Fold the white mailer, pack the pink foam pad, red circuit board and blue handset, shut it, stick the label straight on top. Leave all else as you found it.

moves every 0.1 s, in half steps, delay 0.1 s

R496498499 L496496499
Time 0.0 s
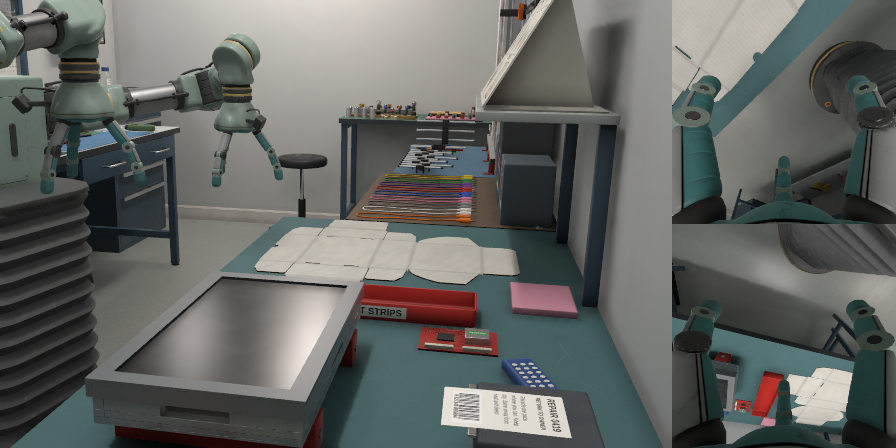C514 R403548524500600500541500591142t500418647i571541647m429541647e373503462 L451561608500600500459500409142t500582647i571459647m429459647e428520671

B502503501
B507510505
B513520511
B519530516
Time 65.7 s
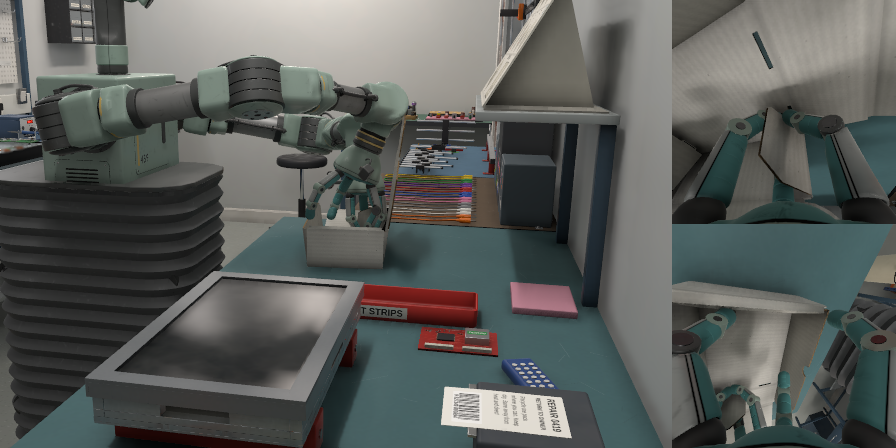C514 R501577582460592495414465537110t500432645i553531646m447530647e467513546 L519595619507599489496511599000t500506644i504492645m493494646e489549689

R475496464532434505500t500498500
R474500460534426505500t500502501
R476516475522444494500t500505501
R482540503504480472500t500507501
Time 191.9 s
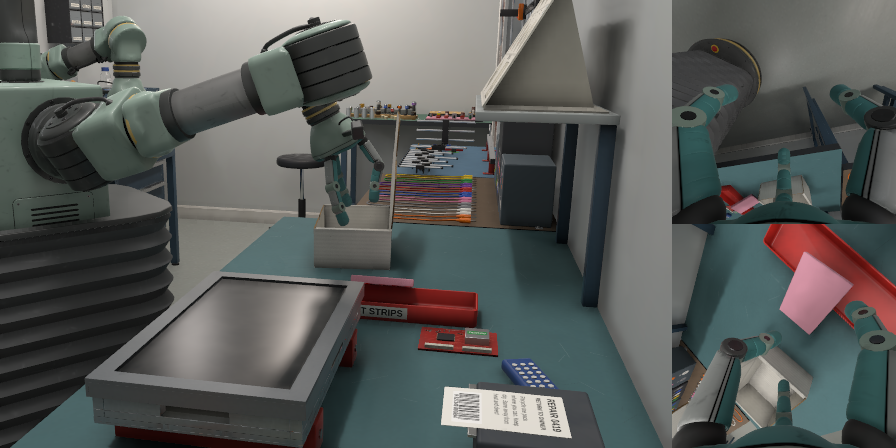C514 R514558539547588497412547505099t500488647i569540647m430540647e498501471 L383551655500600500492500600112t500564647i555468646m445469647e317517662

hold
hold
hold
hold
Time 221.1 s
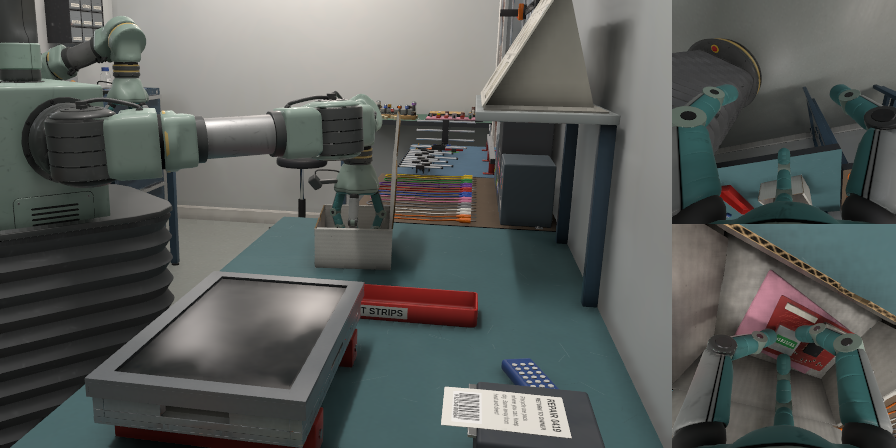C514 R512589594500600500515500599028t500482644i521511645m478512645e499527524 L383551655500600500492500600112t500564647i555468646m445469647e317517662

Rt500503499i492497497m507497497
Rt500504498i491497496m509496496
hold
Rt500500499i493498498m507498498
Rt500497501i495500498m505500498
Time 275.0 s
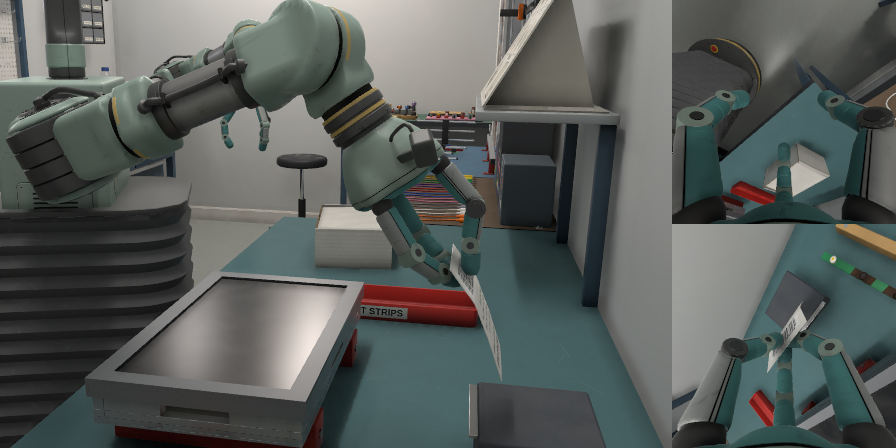C514 R529546403557581489420558515001t500491646i508504645m495504646e432523427 L451552667500600500544500590086t500551647i544475647m456475646e398518706

hold
R498496501
Re499492502
hold
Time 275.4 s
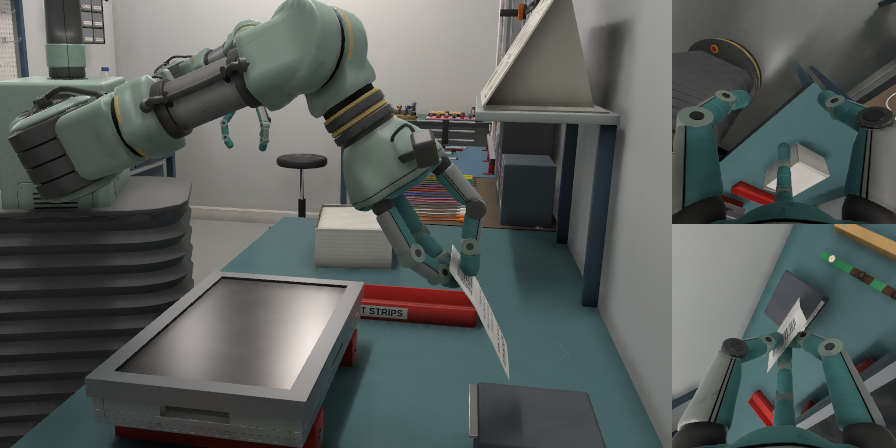C514 R529546403556582489420557515001t500491646i508504645m495504646e433523427 L452552667500600500544500590086t500551647i544475647m456475646e398518706

hold
hold
hold
hold
hold
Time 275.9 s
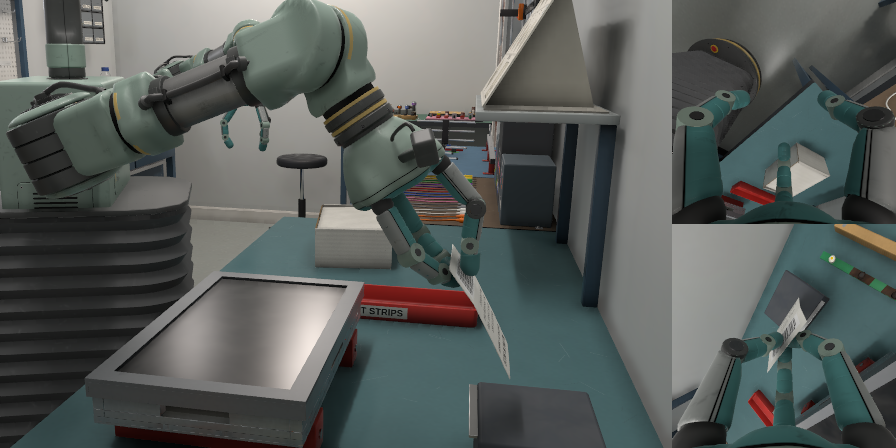C514 R529546403556582489420557515001t500491646i508504645m495504646e432522427 L452552667500600500544500590086t500551647i544475647m456475646e398518706

hold
B501504496
B505514487
B511528474
B516541462
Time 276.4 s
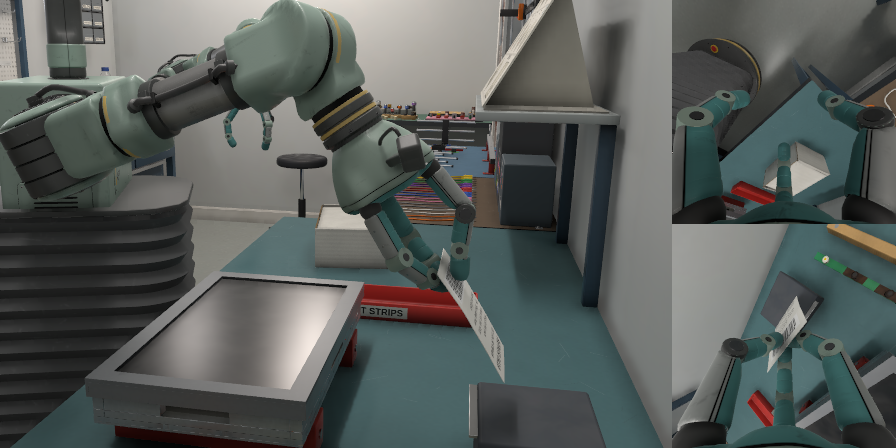C514 R527547402556582488420557517001t500491646i508504645m495504646e430522429 L453551667500600501545500589086t500551647i544475647m456475646e401518708

B519550455
B520552453
B519548455
B516540462
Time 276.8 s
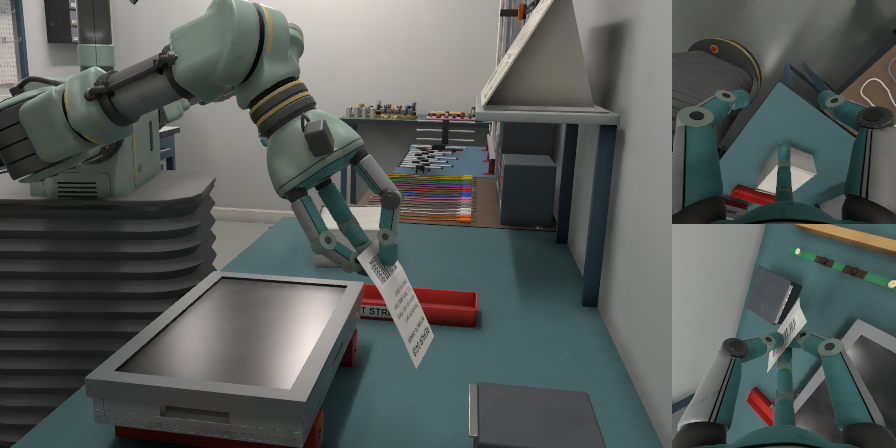C514 R509545408554582480423558528001t500491646i508504645m495504646e418522444 L474552682500600499557501582086t500551647i544475647m456475646e424518725

B511528473
B505513487
hold
hold
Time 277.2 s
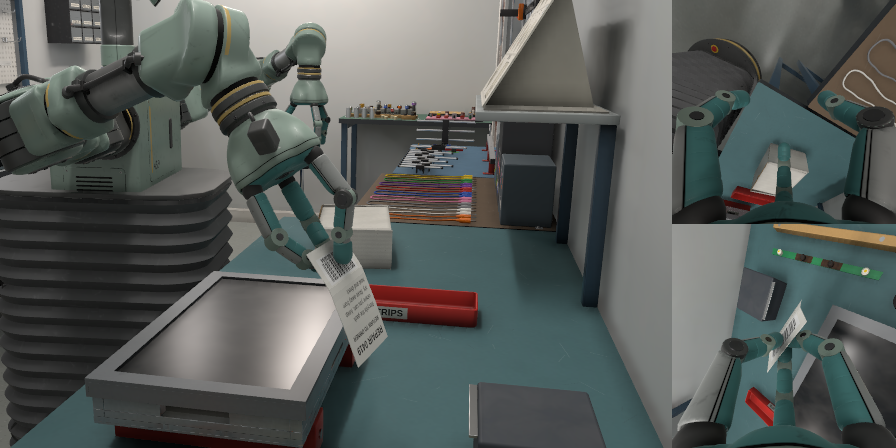C514 R500546410552582476425557533001t500491646i508504645m495504646e411522454 L485552685499600500563501578086t500551647i544475647m456475646e441518734

hold
R502494507500500500500
R504494509 L502502507
hold
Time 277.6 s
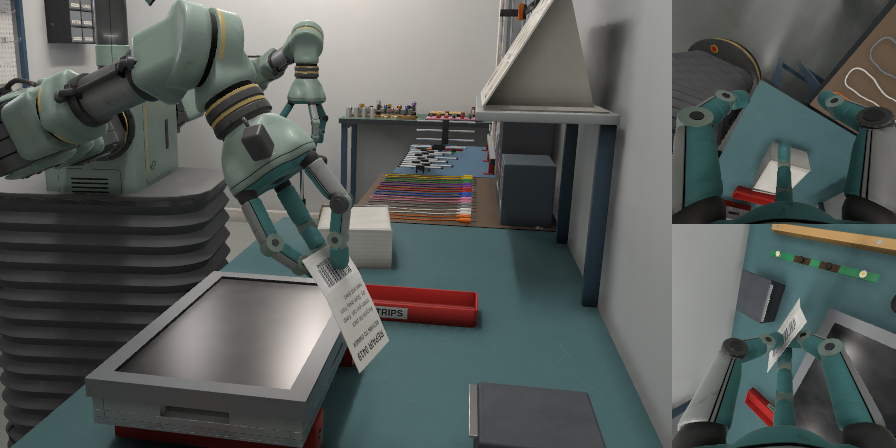C514 R500546408553582477425557533001t500491646i508504645m495504646e411522454 L484551683500600500563500578086t500551647i544475647m456475646e441518733

hold
hold
hold
hold
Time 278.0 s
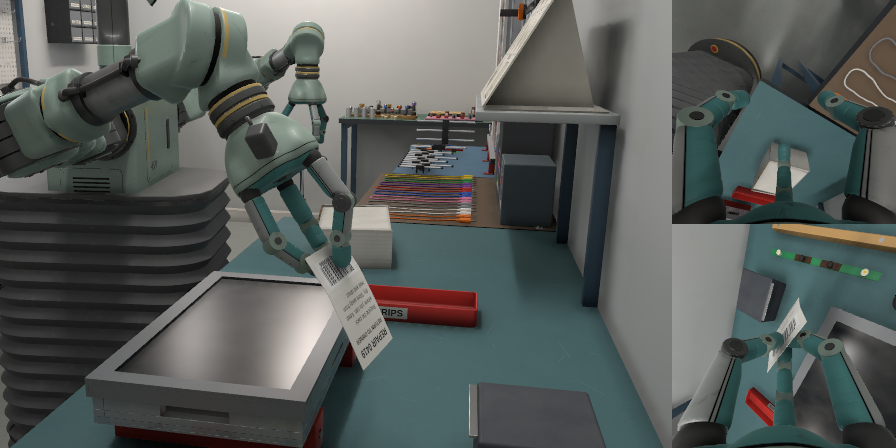C514 R500546409552582477425557533001t500491646i508504645m495504646e411522454 L484552684500600500563500578086t500551647i544475647m456475646e441518734

hold
hold
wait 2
R502498552500496500500 Lt500492500i493504500m507504500
R506500605500494500500 Lt500488500i490506500m511506500
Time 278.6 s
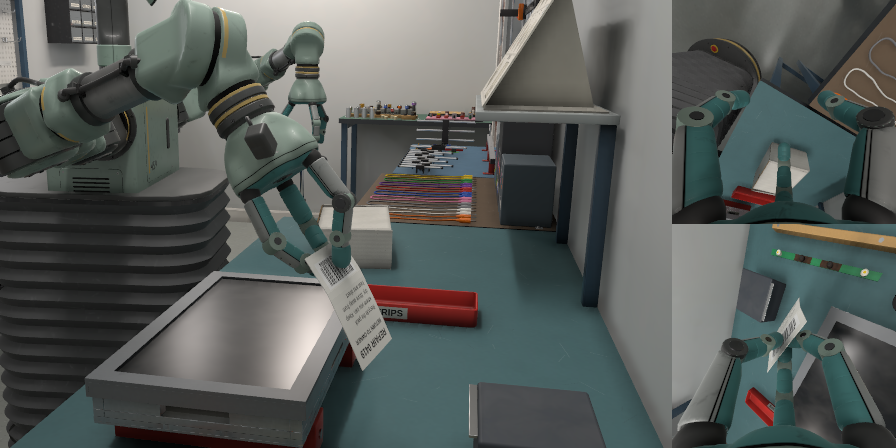C514 R500546409552582477425557533001t500491646i508504645m495504646e411522454 L484552684500600500563500578086t500551647i544475647m456475646e441518734

R509500640498492499500 Lt500488499i490506500m511506500
R508498643498492499500 Lt500487499i489506500m510506500
R508500643500492500500 Lt500489500i489506500m510506500
R510500642502490501500 Lt500494499i493504498m507504498
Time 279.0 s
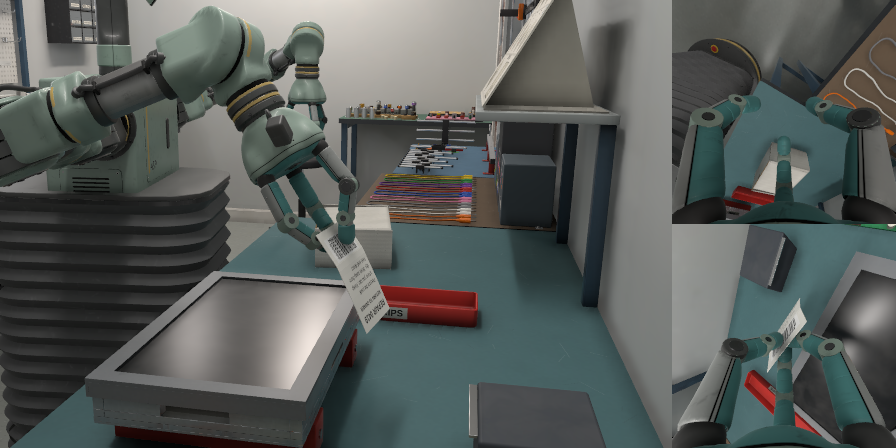C514 R502547434554581478424558529001t500491646i508504645m495504646e405524453 L484552684500600500563500578056t500534646i532482647m468482647e441518734

R510502642502490501500 Lt500498500i498501500m502501500
R510502642500490500500 Lt500496499i495503499m505503499
R508500641500492500500e537480508 Lt500488496i486508495m514508495
R509500640499492502500e547478509 Lt500498500i497502500m503501500
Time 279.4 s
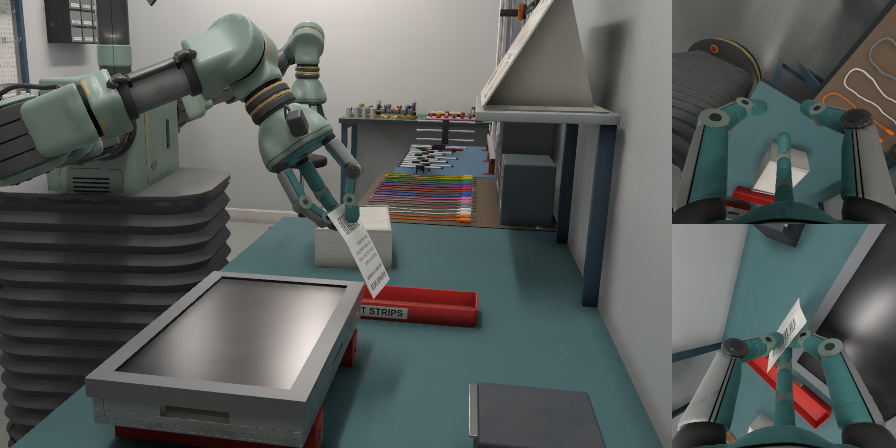C514 R504547461555581481422558524001t500491646i508504645m495504646e407524453 L484552684500600500563500578041t500528646i525486646m475486646e441518734

R509498640500490500500e560476515 Lt500504502i503498502m497498502
R510502642502490501500e571476520 Li507496503
R509504640502490501500
R509500640500490500500 Lt500501500
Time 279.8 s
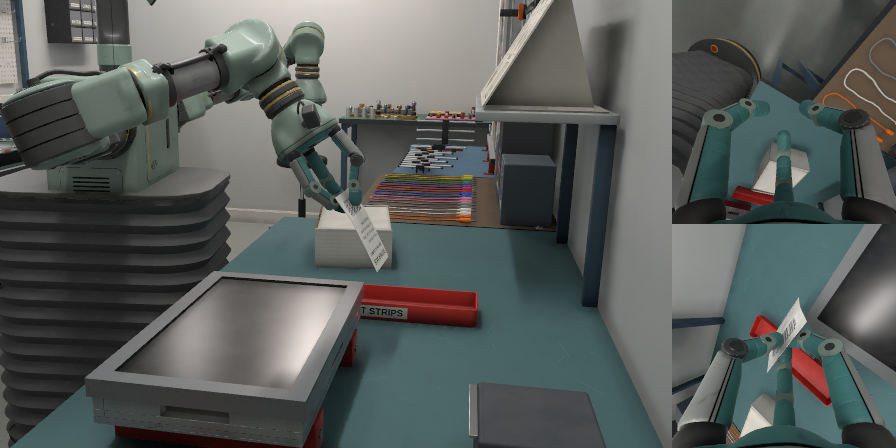C514 R506548488556582484421558520001t500491646i508504645m495504646e417520456 L484552684500600500563500578041t500529647i524486646m476486646e441518734

R509500640500492500500
R511500640500492500500
R511502640499490502500
R509502640500490500500 L504498495500506500500
